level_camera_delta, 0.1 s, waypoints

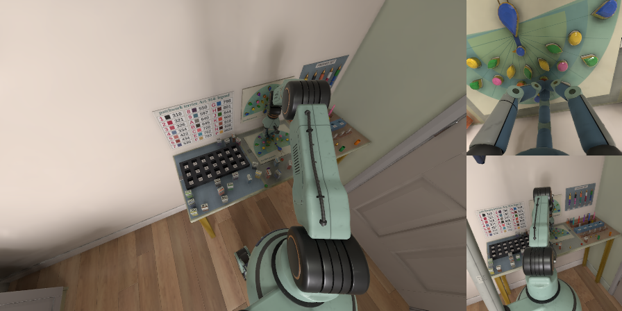R 211 695 660, 0 100 0, -94 0 33, 0, tips 0 -6 147, 6 4 147, -6 4 147. Base. Camera 1532, 0 81 59, 100 0 0

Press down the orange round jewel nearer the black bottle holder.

R500512501500502500500t500505498i494495496m506496497 B500500500
